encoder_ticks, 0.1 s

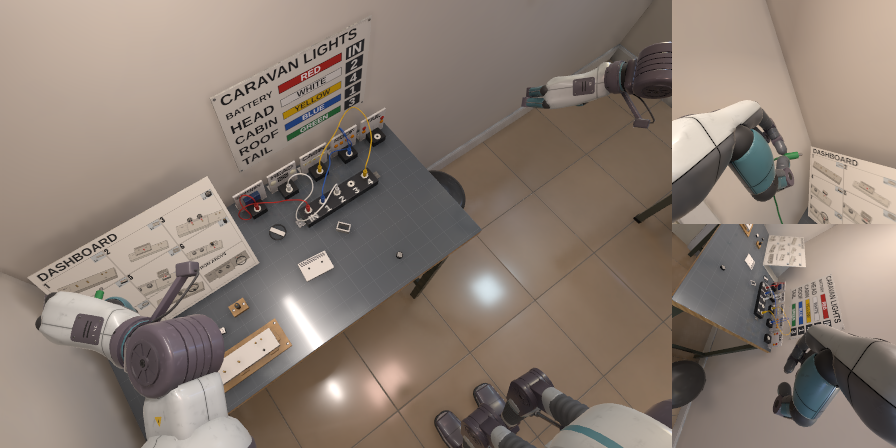R joints 113 78 -90 121 72 -43 -26, 688 -335 1089, 52 -24 -82, 42 91 0, 8, tips 24 38 133, 26 79 135, 9 55 93. L joints 52 90 -14 108 39 -73 80, 683 703 1262, 45 19 -87, -49 -77 -41, 0, tips 25 -42 134, 28 -67 136, 9 -56 79. Torso joints 482. Base. Camera 366 461 1911, 34 -22 -92, -53 -85 0
3328,2934,1020,3429,2871,1562,1751,8,24,38,133,26,79,135,9,55,93,2637,3067,1884,3278,2487,1220,2962,0,25,-42,134,28,-67,136,9,-56,79,482,0,0,2048

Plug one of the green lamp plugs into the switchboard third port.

3330,2934,1021,3429,2873,1561,1749,8,24,38,133,26,79,135,9,55,93,2743,2991,1873,3328,2467,1112,2857,0,26,-51,130,29,-59,132,9,-56,79,481,0,0,2048
